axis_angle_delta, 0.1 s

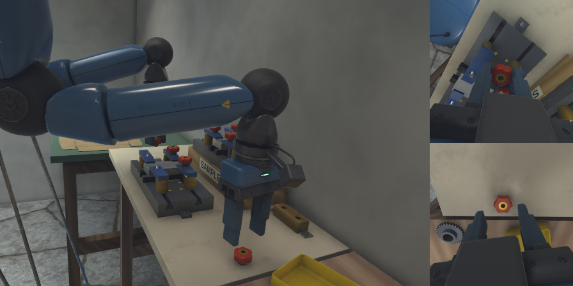R 408 -330 776, -1 1 -100, 98 19 -1, 48. L 376 81 820, 1 1 -100, 91 41 1, 30. Base. Camera 141 -702 1046, 45 85 -27, 89 -45 8

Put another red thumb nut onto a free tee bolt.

right position: 0.0 0.0 -1.1; rotation: -0.77 -0.63 -0.06 0.3
left position: -2.4 -2.9 0.0; rotation: -0.03 0.03 1.00 14.2; gripper: 0.0
base: 0.0 0.0 0.0
